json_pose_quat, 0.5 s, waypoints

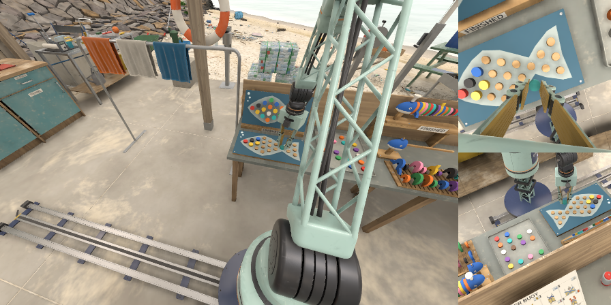R 516 -445 91, -1 -1 -100, -95 -32 1, 30. Base. Camera 51 173 772, 60 -32 -73, -46 -89 0
{"arm": {"position": [0.516, -0.445, 0.091], "rotation": [0.007, 0.813, -0.582, -0.001], "gripper": 0.030}, "base": [0.000, 0.000, 0.000]}

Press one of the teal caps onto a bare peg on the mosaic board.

{"arm": {"position": [0.600, -0.355, 0.086], "rotation": [-0.002, 0.813, -0.582, -0.001], "gripper": 0.000}}
